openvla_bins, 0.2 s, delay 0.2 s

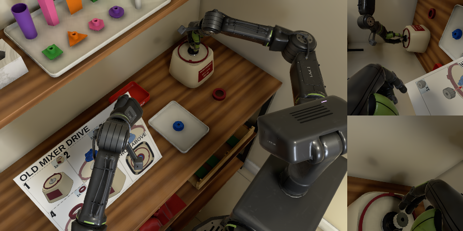R 80 -283 1355, -3 55 83, -28 -81 52, 33, tips 16 23 124, 23 70 125, 7 71 125, -10 41 64, -22 40 57. L -157 -1 1002, -51 0 86, -69 60 -40, 31, tips 15 -15 124, 15 -78 126, 6 -44 74, -10 -40 66, -21 -39 60. Base. Camera 1144, 1 -55 -84

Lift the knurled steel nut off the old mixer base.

128 128 128 128 136 138 89 128 128 128 128 129 128 128 128 128 128 127 128 128 128 128 127 128 128 128 128 128 83 128 128 128 128 128 128 128 128 128 128 128 128 128 128 128 128 128 128
